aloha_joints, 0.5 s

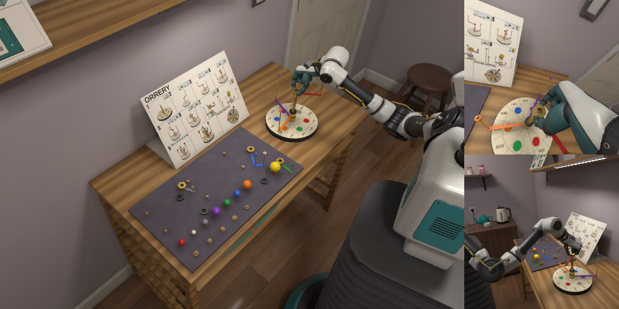R joints 23 43 99 32 -81 44, 537 -464 980, 14 22 -97, 83 -56 0, 11, tips 15 28 124, 15 65 125, 7 45 63, -10 42 56, -22 41 51. Torso joints 353. Base. Camera 191 677 1902, 32 -58 -75, -87 -49 0
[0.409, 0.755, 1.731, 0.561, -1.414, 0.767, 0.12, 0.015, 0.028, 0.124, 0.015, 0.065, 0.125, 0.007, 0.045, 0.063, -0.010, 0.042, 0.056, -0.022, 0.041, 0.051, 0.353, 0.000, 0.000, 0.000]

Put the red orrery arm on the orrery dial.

[0.371, 0.723, 1.698, 0.528, -1.351, 0.752, 0.00, 0.019, 0.063, 0.109, 0.021, 0.033, 0.110, 0.007, 0.045, 0.063, -0.011, 0.042, 0.057, -0.021, 0.040, 0.052, 0.353, 0.000, 0.000, -0.001]
